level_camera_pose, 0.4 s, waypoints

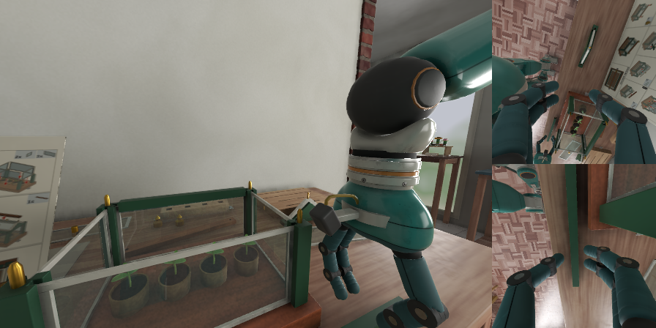R 145 192 175, 0 100 0, -36 0 93, 29, tips 0 -24 145, 12 23 147, -12 23 147. L -314 -65 4, 0 100 -1, -60 0 80, 45, tips 0 32 146, 12 -31 147, -12 -31 147. Base. Head -22 8. Camera 247, 0 14 99, 100 0 0
R536548294500600500464500593029t500500500i500500500m500500500 L422484251500600499440500580045t500500500i500500500m500500500 B500500500 E500500

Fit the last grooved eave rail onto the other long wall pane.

R536555294500600500464500593027t500502499i500497500m500498500 Li500499500
